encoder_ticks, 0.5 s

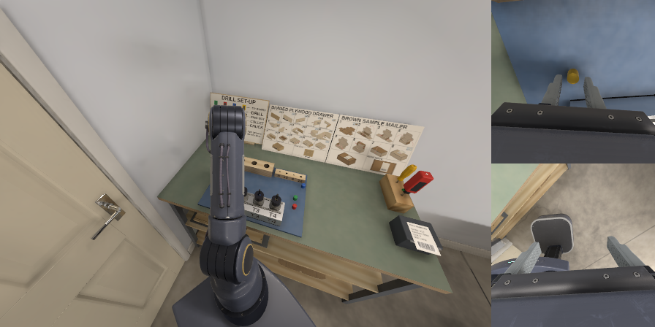R joints 9 4 14 94 -21 85 8, 391 -278 1197, 0 0 -100, 0 -100 0, 110. L joints 36 32 -30 94 8 40 -39, 292 579 903, 0 0 -100, 43 -90 0, 35. Torso joints 581. Base. Head 54 45. Camera 20 66 1598, 42 57 -71, 80 -59 0
2145,2090,2205,3115,1811,3014,2135,110,2455,2410,1711,3122,2138,2502,1604,35,581,0,0,2048,2657,2559

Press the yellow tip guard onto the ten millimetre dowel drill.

2145,2090,2205,3115,1810,3014,2135,110,2475,2442,1725,3116,2152,2476,1593,0,581,0,0,2048,2656,2559
